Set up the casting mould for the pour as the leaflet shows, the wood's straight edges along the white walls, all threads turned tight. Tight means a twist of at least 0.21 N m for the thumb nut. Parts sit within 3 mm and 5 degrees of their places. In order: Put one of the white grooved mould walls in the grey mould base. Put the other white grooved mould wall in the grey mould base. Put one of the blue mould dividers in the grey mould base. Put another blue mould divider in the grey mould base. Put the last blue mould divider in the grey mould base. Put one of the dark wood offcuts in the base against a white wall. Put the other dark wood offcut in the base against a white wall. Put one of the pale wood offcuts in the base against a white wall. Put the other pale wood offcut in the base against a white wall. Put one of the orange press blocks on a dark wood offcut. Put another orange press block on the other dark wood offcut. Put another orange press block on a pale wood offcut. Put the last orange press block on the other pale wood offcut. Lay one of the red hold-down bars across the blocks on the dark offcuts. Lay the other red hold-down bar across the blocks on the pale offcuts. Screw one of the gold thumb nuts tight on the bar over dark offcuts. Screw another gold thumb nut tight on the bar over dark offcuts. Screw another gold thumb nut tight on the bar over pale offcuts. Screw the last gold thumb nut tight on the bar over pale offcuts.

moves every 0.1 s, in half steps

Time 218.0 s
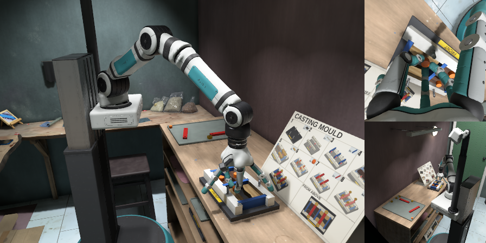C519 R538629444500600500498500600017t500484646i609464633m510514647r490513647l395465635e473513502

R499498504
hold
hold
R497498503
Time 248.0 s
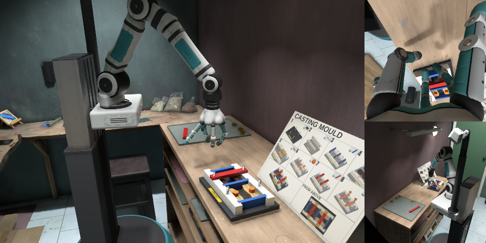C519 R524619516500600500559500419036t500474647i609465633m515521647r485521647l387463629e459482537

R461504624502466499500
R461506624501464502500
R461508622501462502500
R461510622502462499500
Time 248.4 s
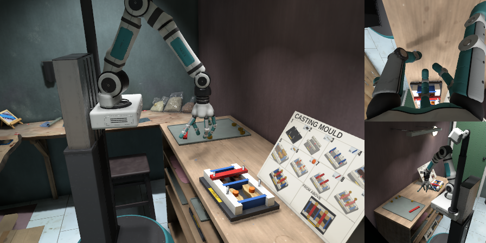C519 R516620543499600499579500439036t500474647i609465633m515521647r485521647l387463629e454478548

R461512622502462499500
R461512622502460499500
R461516622503462501500
R463518622503464501500
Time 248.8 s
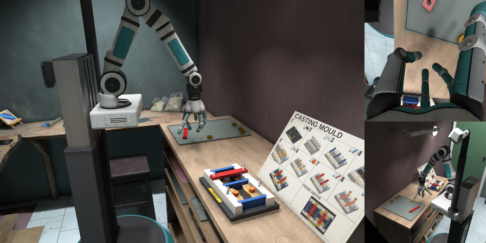C519 R508624571500600499593500464036t500474647i609465633m515521647r485521647l387463629e451477558

R462522620502466499500
R462526620502466499500
R463532617503470501500
R468538611504472501500
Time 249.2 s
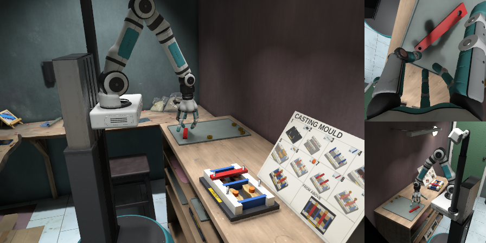C519 R500630597500600499599500487036t500474647i609465633m515521647r485521647l387463629e453480570

R472544589504478501500
R482548557502488499500
R492540531502494499500
hold
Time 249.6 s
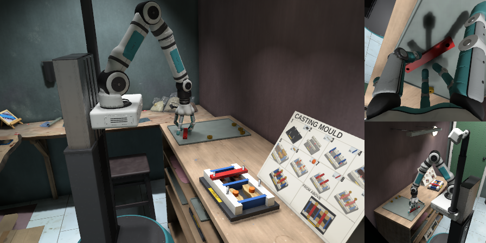C519 R497639609500600499600500496036t500474647i609465633m515521647r485521647l387463629e458486581

R498502501
hold
hold
hold
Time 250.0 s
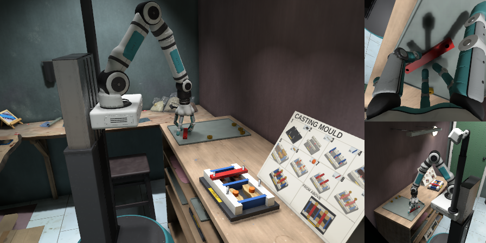C519 R497639609500600500600500496036t500474647i609465633m515521647r485521647l387463629e458486581

hold
R501498496
hold
hold
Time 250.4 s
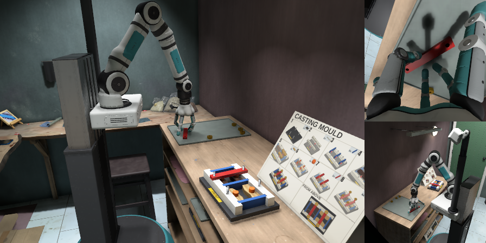C519 R497639608500600500600500496036t500474647i609465633m515521647r485521647l387463629e459486581

hold
R497504499
R497510499
R499518498
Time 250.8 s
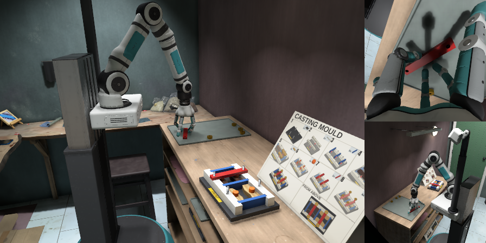C519 R497641608500600500600500496036t500474647i609465633m515521647r485521647l387463629e459487582

R499524498
R499516498
hold
hold
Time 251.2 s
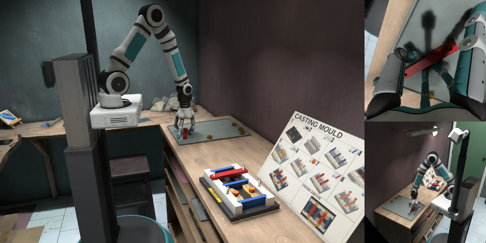C519 R498644608500600500600500496035t500474647i609465633m515521647r485521647l387463629e462489583

Rt500502500m499498500r501499500
Rt500505500m497496500r503496500
Rt500505500m497496500
Rt500506500m497495500r503496500
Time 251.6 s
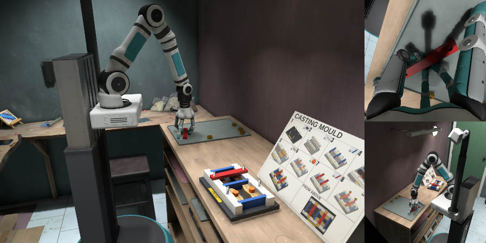C519 R497644608500600500600500496029t500478647i609465633m513518647r487518647l387463629e462489583

Rt500501500m497495500r503496500
Rm499499500r503495500
Rt500504498i503499497m498497498r502497498
Rt500509496i501499499m497496497r502496497l502501502
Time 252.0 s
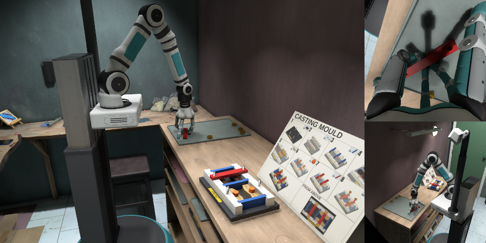C519 R498644608500600500600500496025t500478647i609465633m511516647r489515647l387463629e462489583

Rt500512495i498501502m496494496r503495496l506502505
Ri495501504l507502506
Ri494502505m497493496r504493496l506502505
Ri494502504r503493496l506502505
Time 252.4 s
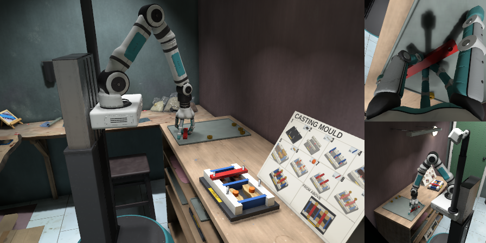C519 R497644608500600500600500496023t500481647i604466637m511516646r489516646l394466636e462489583

Ri496501503l506502505
R499494496i497501502l506502504
R502468487i496501503
R506440470500502500500i497501502
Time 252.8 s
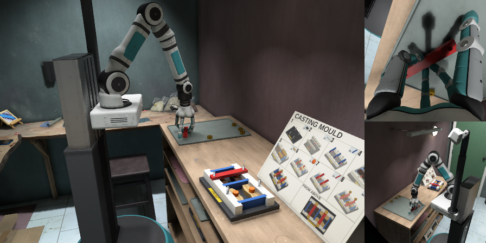C519 R498640607500600500600500496023t500480647i599468640m511516646r489516646l401468640e460487581

R519428434500506500500r502493497l504501502
R530434400500512500500i501500500m498493497l505502503
R536446381500518500500
R537458377500522500500l505502502
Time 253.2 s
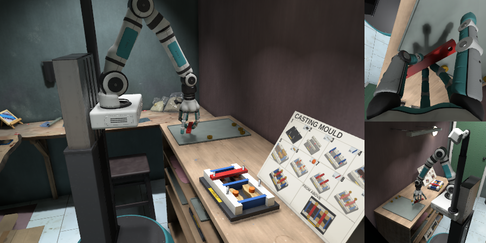C519 R504628588500600501599500488023t500480647i598468641m511516646r489516646l405469643e452479567

R537466372498526501500t500510495i500500499
R539470371498528501500i497501501m498492497l503501501
R538474370498530501500i496501502l502501501
R540478369497530499500i494502503
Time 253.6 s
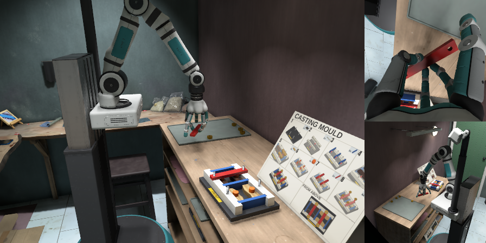C519 R513621557500600501594501465023t500480647i596469642m511516647r489516646l410471644e451477555

R540480369497532499500i494502503
R540484367498534501500
R540486367498534501500i496501502r502493497
R540488367497534499500
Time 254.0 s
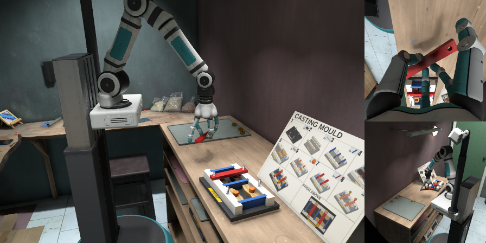C519 R521617528500600501582501443023t500480647i590471645m511516647r489516646l411471645e454479545

R540490369497534499500
R540492369498536501500
R540494367498534501500
R540494367497532499500
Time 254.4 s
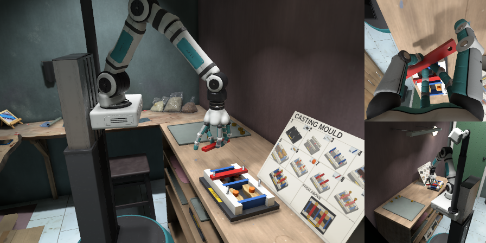C519 R529616503500600501567501425023t500480647i589471645m511516647r489516646l411471645e460484533

R540496369497532499500
R538498370498532501500
R538502370498528501500
R539506371497526499500
